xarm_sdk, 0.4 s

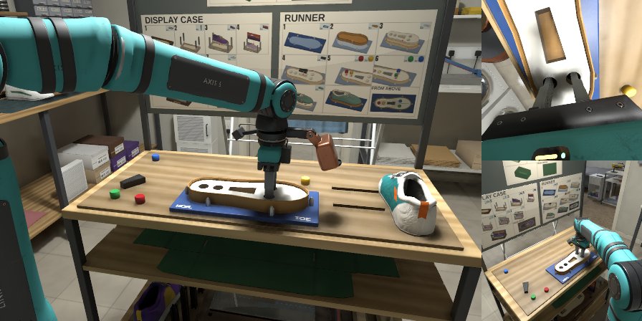R 368 -450 54, 0 0 -100, 94 -34 -1, 34. Camera -355 -292 423, 92 -11 -37, -12 -99 -1
arm.set_servo_cartesian([368.1, -450.0, 53.6, -179.7, -0.1, 70.3])
arm.set_gripper_position(266)

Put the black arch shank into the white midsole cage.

arm.set_servo_cartesian([396.3, -391.4, 110.9, -179.9, 0.1, 65.9])
